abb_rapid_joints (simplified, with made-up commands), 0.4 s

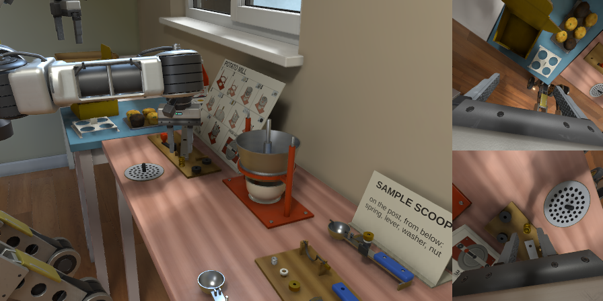R joints 95 34 -105 97 -87 78 9, 458 -130 61, 0 0 -100, -80 60 0, 38. L joints -13 119 27 93 119 -99 24, 380 420 299, 0 0 -100, 16 -99 0, 110. Torso joints 295. Base. Camera -92 -1003 494, 58 71 -39, 78 -63 1
T_ROB_R: MoveAbsJ [95.3,33.6,-104.6,96.6,-86.8,77.6,9.2], v10, fine, tool0;
T_ROB_R: g_MoveTo 37.7;
T_ROB_L: MoveAbsJ [-13.3,119.1,26.5,92.7,119.3,-98.7,24.4], v10, fine, tool0;
T_ROB_L: g_MoveTo 110.0;
Set_torso [295.0];
Set_base [0.0,0.0,0.0];

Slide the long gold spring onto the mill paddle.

T_ROB_R: MoveAbsJ [94.7,33.2,-106.2,96.1,-87.4,75.8,9.2], v20, fine, tool0;
T_ROB_L: MoveAbsJ [-13.4,118.9,26.4,93.0,119.2,-98.5,24.5], v10, fine, tool0;
Set_torso [296.8];
Set_base [-0.1,0.0,0.0];
